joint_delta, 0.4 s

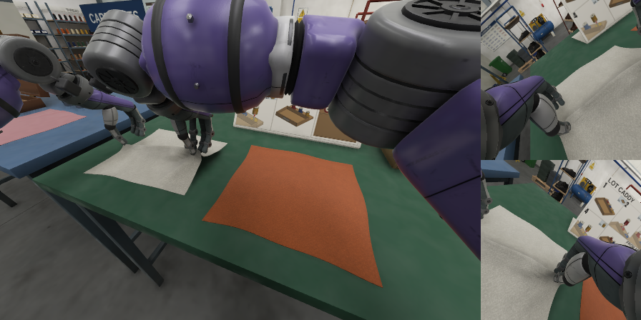R joints 149 -8 -92 77 -107 97 -80, 559 146 55, 0 0 -100, 95 -30 0, 0, tips 15 37 125, 21 50 126, 4 52 126, -12 47 121. L joints 128 67 -70 89 86 -72 4, 619 351 45, 0 0 -100, -95 30 0, 37, tips 15 -21 124, 21 -73 126, 3 -73 126, -13 -73 121. Torso joints 197. Base. Camera 235 7 269, 80 6 -60, 8 -100 0

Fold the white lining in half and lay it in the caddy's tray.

Rt502522492i499487495m501494497r500500500 L469509496514491533503499t500500500i500500500m500500500r500500500 B500500500
